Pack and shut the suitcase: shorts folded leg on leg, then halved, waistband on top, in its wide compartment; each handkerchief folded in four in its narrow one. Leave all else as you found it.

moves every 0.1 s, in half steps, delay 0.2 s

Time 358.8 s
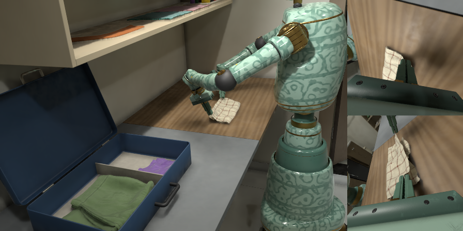C523 R555679706487553416415537537002e626618765 L533680649540592498415537537002e546615589

R510514498e510516493 L509514496
Re503506496
L500500500
hold
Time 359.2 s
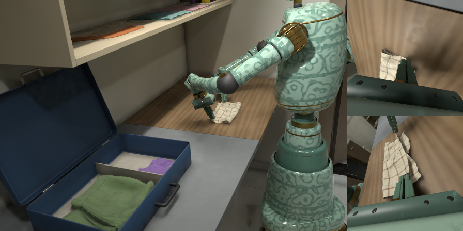C523 R557683706487553416415537537002e628622763 L534683648539592498415537536002e547616588

hold
R502500499
R502500499500498500514 L502498499500500500514
hold
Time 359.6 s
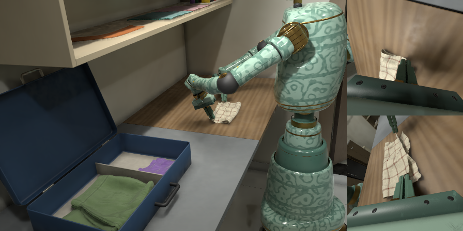C523 R557683706487553416415537537002e628622763 L534683649539592498415537536002e547616588

hold
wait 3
R499498503 L499500498
R498498514 L488500493
R496496529 L475500485
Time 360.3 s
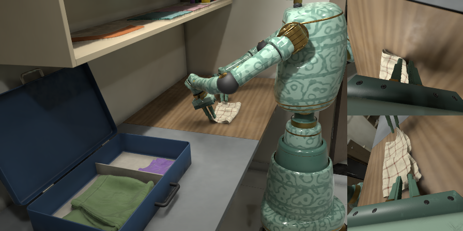C523 R557683706488553416415538536016e628622763 L534683648540592498415537536016e547616588

R496494537 L466496481
R497490541501500502504 L466490479500500500504
R498476538 L466478481
R502464532501498502516 L473466484500502500517
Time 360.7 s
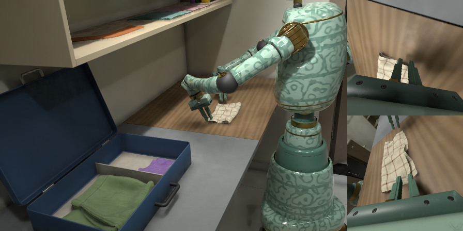C523 R556681714488554417414537536020e628621764 L527682644540592498415538536020e546615588

R509460514507490506500 L484462494503510501500
R514462496513480509500 L494466505505520502500
R516464488517474512500 L498468510507526501500
R516468486518472514500 L501470511507526501500
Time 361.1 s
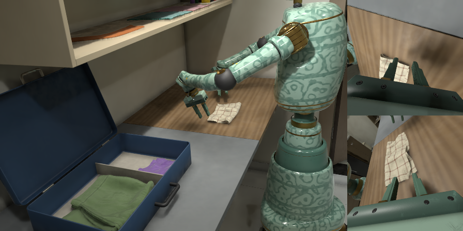C523 R557674717491558419411532532036e629615768 L524675644539592497418536543036e544611588

R516472483518472514500 L502472514507526501500
R516474482518472514500 L503476516507526501500
R515480480518472514500 L503480516507528501500
R517486479518472516500 L503484516507528501500
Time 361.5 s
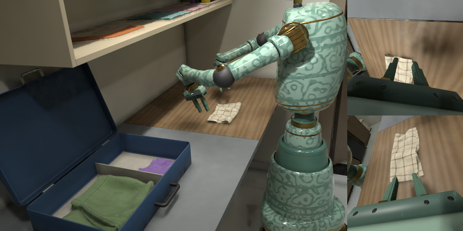C523 R561667713502569428402517514036e628610771 L524669647538592494429533563036e543609590

R517488474517470516500 L505486520509526500500
R518488472518470516500 L507488523509528500500
R518490467518470514500 L508488527507528501500
R516492464518470514500 L509490529508528503500
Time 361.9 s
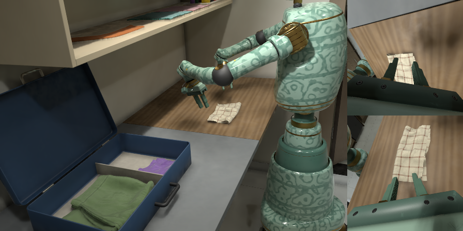C523 R564665708507578437400506496036e625607771 L525666651536593493442529576036e543608594

R517494461518472516500e477498489 L512490530508528503500
R514492460518472516500e476498487 L513492532509528500500
R514494460518470516500 L512492534509528500500
R512496461518470516500 L511494532507528501500
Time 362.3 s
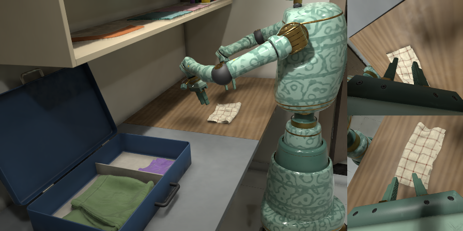C523 R567664699510587453404496473036e620606769 L527664658534594491462523590036e543609599

R510496460520470515500 L513496532508528503500
R508496461520470515500 L512496530510528502500
R505500464518470516500 L511498528509528500500
R505502464518470516500 L514500529507528501500
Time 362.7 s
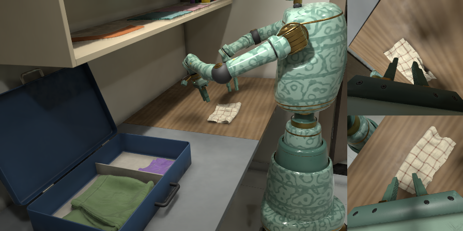C523 R569663692509594467412492454036e612604764 L529664664531595490479517596036e543610604

R503502465518472516500 L514502529508528503500
R503504463518472516500 L513504527508528503500
R501506464518472516500 L512506525509526500500
R501508464518472516500 L512508525509526500500
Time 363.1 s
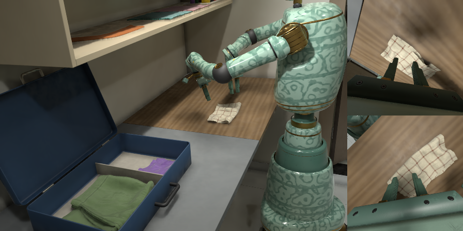C523 R569664684504598482425491435036e605603756 L532664670528595489500512599036e545611610

R501510464518472514500 L512508525507526501500
R499510465518472514500 L512510525508528503500
R497510466518472516500 L512512525508526503500
R496512464517472516500 L512514525507526501500
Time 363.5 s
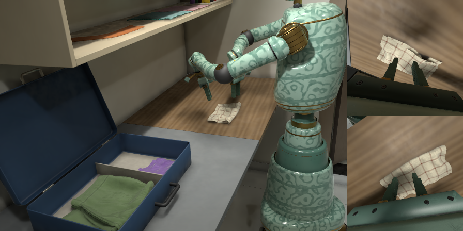C523 R569667676494600497444494418036e597602747 L535667676525596489522505597036e547614614

R494514465516474515500 L510514526507526501500e518518525
R494514469515476513500 L509514524507522501500
R498508481511486508500 L506508513505514502500
hold
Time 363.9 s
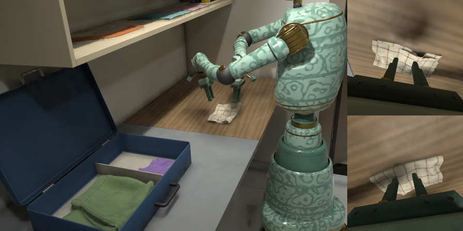C523 R567669670485599506459499409036e592602736 L537669681523597490537501593036e551617620

R500498500500500500500 L502500499
hold
hold
hold
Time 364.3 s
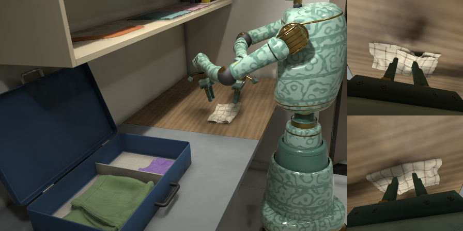C523 R567669669483598507461500408036e591602735 L537670682522597490540500592036e551618620

hold
R503500501
hold
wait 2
R502518504497500495500 L506516504497500493500
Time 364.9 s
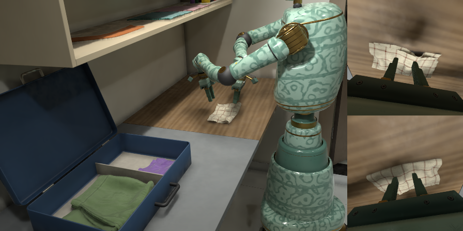C523 R567669669484598507460500408036e591602735 L537670682522597490540500592036e551618619

R503534505495500489500 L511532508494500487500
R502542508493500486500 L514538511493500486500
R502540508494500487500 L513536509495500485500
R502534504496500491500 L511532504497500488500
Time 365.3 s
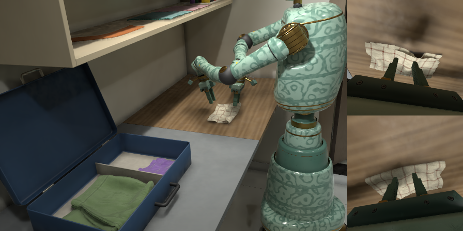C523 R568675670490599504460500408036e594607736 L539675683530595487539500592036e554618625

R501530502497500493500 L509528500497500493500
R501528502497500493500 L508524498497500495500
R499528503497500495500 L508524498498500496500
R500528500 L506522499499500498500
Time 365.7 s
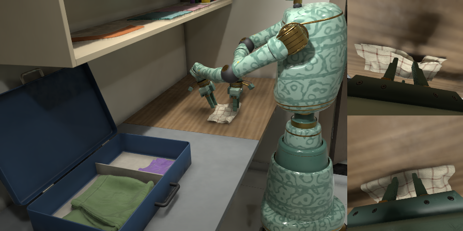C523 R568683671498600501460500408036e596611736 L541683683537592484540500592036e557618631

R502524499 L506520499
R502514499 L504512498
hold
hold
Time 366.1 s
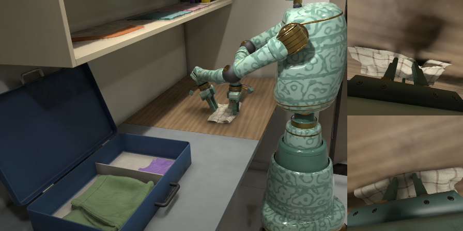C523 R568688671498600501460500408036e597614735 L542686683538591484540500592036e559619632

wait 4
R500498500
hold
hold
R500500500 L502500499
hold
R502504499 L502504499
R504506498 L502508499
R504504498 L502508499
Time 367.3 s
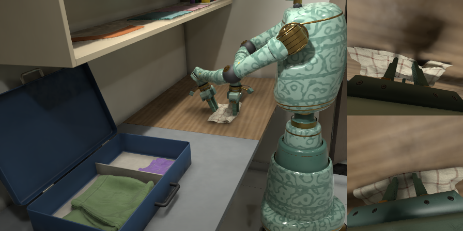C523 R567688671498600501461500408036e597615735 L542686683537591484540500592036e559620632

hold
hold
hold
R502500499
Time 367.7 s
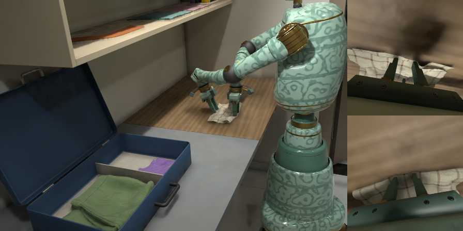C523 R568689671498600501461500408036e597615735 L542688683537591484540500592036e559620632

R502502499 L502500499
L502502499
R500502500 L502502499
L503502501
L502502499
L502502499
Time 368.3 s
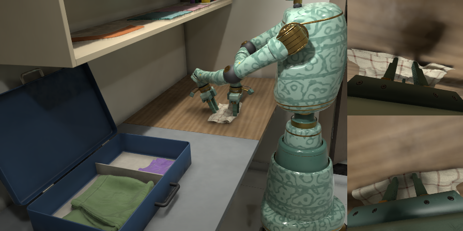C523 R568689671498600501461500408036e597615734 L543688683537591484540500592036e559620632

hold
hold
hold
hold
L502502499
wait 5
R502502499500500500490 L500502500499500498490
R502502499500500500490 L500502500499500498490
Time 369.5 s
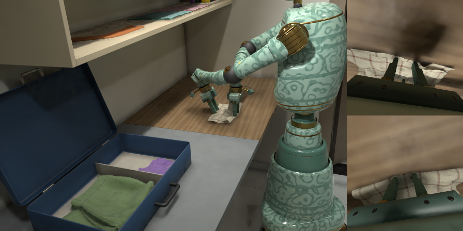C523 R568689671498600501461500408036e597615734 L543689683537591484540500592036e559620632

R500502500500500500490 L502502499500500500490
R500502500500500500490 L501502497501500502490
R500502500500500500490 L501502497500500500493
R500502500500500500495
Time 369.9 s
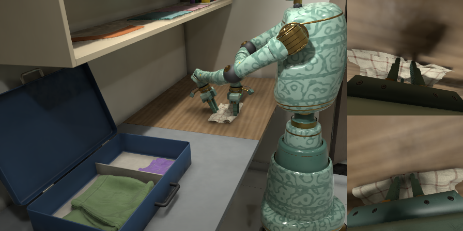C523 R568689670498600501461500408017e597615734 L543689683538591484540500592016e559620632

hold
hold
hold
R500500500 L500500500
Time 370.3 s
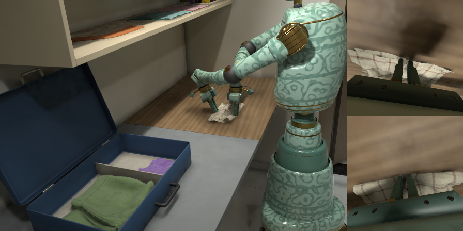C523 R568689670498600501461500408012e597615734 L543689683538591484540500592012e560620633

R500500500500500500494 L500500500500500500494
R502500499500500500494 L502500499500500500494
L502500499
hold
hold
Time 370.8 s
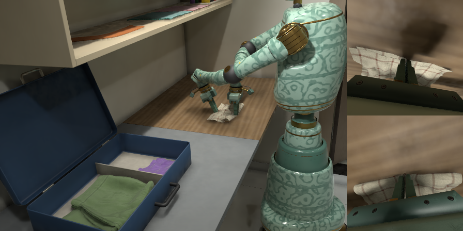C523 R568689670498600501461500408006e597615734 L543689683538591484540500592003e560620633

R500500500500500500490
hold
hold
hold
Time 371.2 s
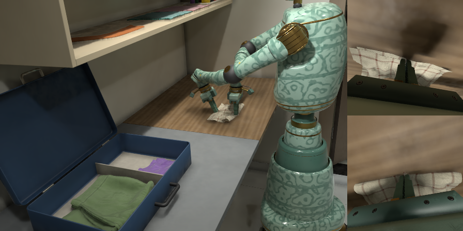C523 R568689670498600501461500408002e597615734 L543688683538591484540500592003e560620633

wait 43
R502488499 L502488499
R502476499 L502476499
R500464500 L502464499
R500458500 L502458499
R500456500 L502454499
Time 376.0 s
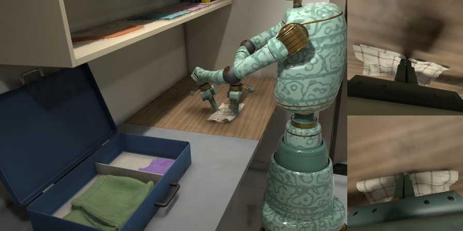C523 R568683670498600501461500408002e596612735 L543683683538591484540500592003e558620630

R498456501 L502454499
R498456501 L502454499
R500460500 L502458499
R502474499 L502474499
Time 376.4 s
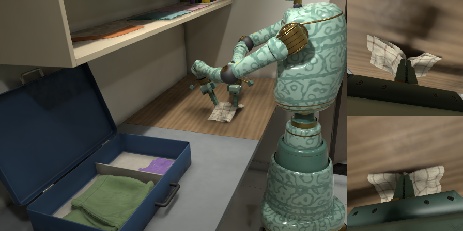C523 R568675671498600501461500408002e594606737 L543674683538591484540500592003e555618627

hold
hold
hold
L502498499
R500496500 L502494499
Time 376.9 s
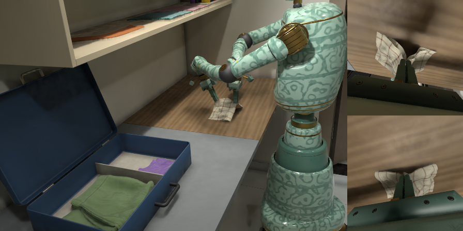C523 R568672671498600501461500408002e593604737 L543671683538591484540500592003e553617626

R501478502 L499478498
R502460504 L498460496
R502452504499500498500 L500452496501500502500
R503452501 L501452497
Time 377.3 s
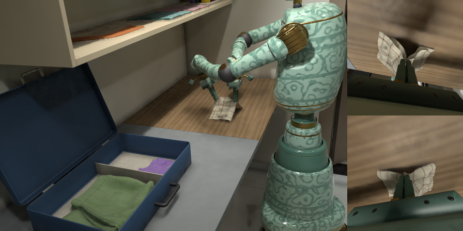C523 R568667671498600501461500408002e593601738 L543667682538591484540500592003e552615625

R502454504502496499500 L501454497500496500500
R503454505504490498500 L498454496502490499500
R504454509504482498500 L497456495504482498500
R504456514506478499500 L497456495505478497500
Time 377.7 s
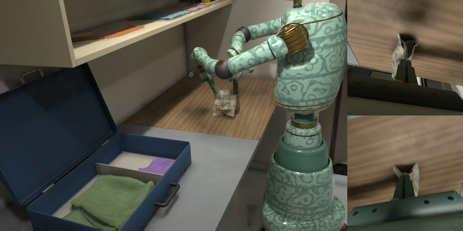C523 R568658672499600501464501407002e591593740 L543657682537592486537499593003e547610622

R504460518506474499500e499474507 L499458494505474497500
R504460518506472499500e502476508 L498460492506472499500
R502460519508470498500e501476506 L500462491508470498500
R502462519508470498500e500474504 L500462491509470500500
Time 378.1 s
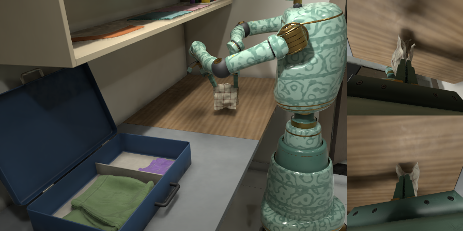C523 R569649675499600505482505402002e591587742 L542648680539592497519495598003e544606614

R501466521509468500500e501476506 L502466490507468501500
R500466524507466501500e503472512 L500466491507466501500
R500468524507466501500e504476514 L502466490509466500500
R498468523510464502500e504480509 L504468489510466502500
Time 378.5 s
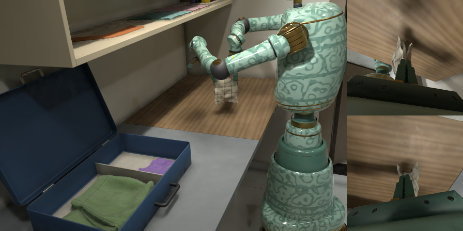C523 R569641680497599511506511401002e591582744 L542640679538592512495489599003e542606604

R498470523510464502500 L506470488508464503500
R498470523508464503500 L506470490508462503500
R496474524509464505500 L507474492508464503500
R494474525509462505500 L507476492507464506500
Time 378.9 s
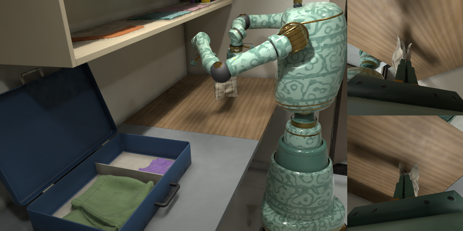C523 R569634685492598515531517407002e593578747 L543634676530591528469482593003e542606594

R493476523507464506500 L509476491507464506500
R492478521507464506500 L512476492507464506500e503504470
R492480520507464506500 L513480494507464506500
R490480520507466506500e512512521 L511482495504466505500
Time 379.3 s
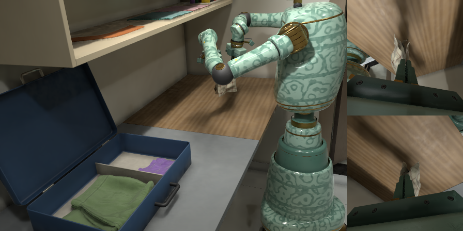C523 R567629690483597518555524420002e595576751 L544629675517590539445475580003e542606586

R489482519505466506500 L511482495504466505500
R491484518505468506500 L514484496505468506500
R490486516505470506500 L514486496503470507500
R489488514503470507500 L512488497503470505500
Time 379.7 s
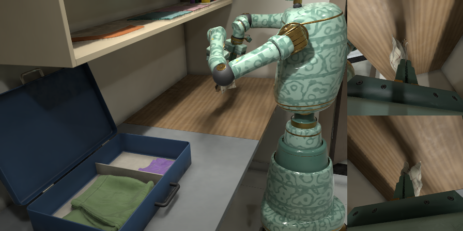C523 R565625694475595517572530437002e598579755 L547625674502589545428470563003e542605582

R489490514503472507500 L513490498503472505500
R491492513503474505500 L513492498503474505500
R491494509503476505500 L511492499501476506500
R492496506503478505500e513532509 L509494500500480504500
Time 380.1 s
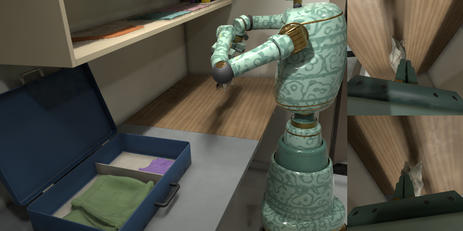C523 R562623698467594513582535454002e602583759 L549623673488588546418465546003e541602582

R495498504502488504500e510524506 L507498501501488502500
hold
hold
R502500499500500500500
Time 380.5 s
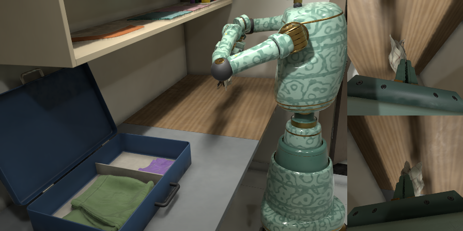C523 R561623699464593510585538463002e603587760 L551623673482587545415463537003e540600584

L500498500
hold
hold
hold
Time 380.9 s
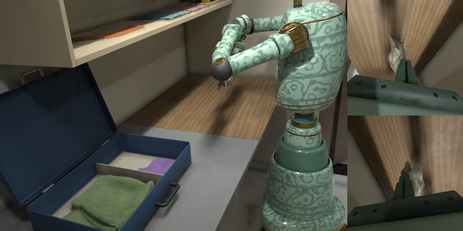C523 R561623699464593510585538463002e604587760 L550622673482587545415463537003e540600584

R500498500
hold
B500503500
B500507500
B500512500
B500517500
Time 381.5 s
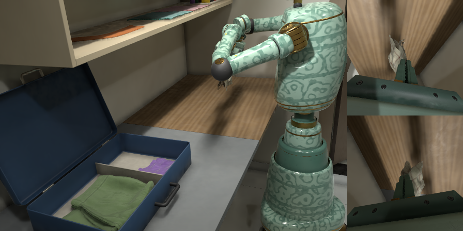C523 R561623698464593510585537463002e603587759 L550622672482587545415463537003e540600583

B500523500
B499527499
B499531499
B500535499
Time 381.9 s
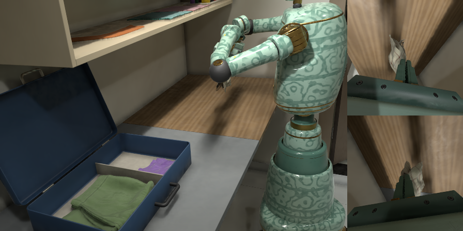C523 R558623691464593510585537463002e600587751 L547622665482587545415463537003e536600574

B500539500
B500543500
B499547500
B499550499
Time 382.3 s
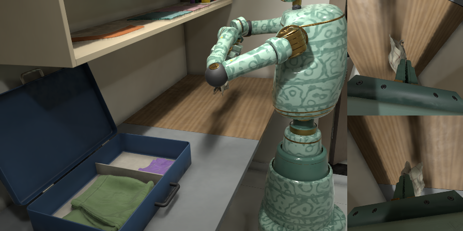C523 R552623676464593510585537463002e594587735 L541622651482587545415463537003e530600559

B499552499
B500554499
B500557499
B500559499
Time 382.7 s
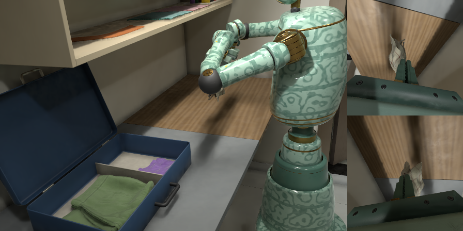C523 R544623656464593511585538463002e586587715 L533622631482587545415463538003e522600539

B499560499
B499561499
B499562499
B499563500
